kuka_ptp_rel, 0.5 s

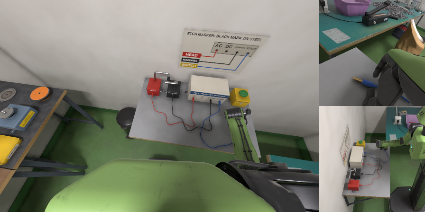R joints 1 28 83 -112 162, 317 -456 32, 14 -28 -95, -95 -30 -5, 16, tips 17 25 106, 17 69 108, 6 44 74, -10 40 66. Torso joints 876. Base. Camera 115 2 763, 48 2 -87, 4 -100 0

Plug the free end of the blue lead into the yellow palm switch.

PTP_REL {A1 -0.05, A2 -0.26, A3 -1.54, A4 -0.92, A5 3.66}
GRIP(16.1)
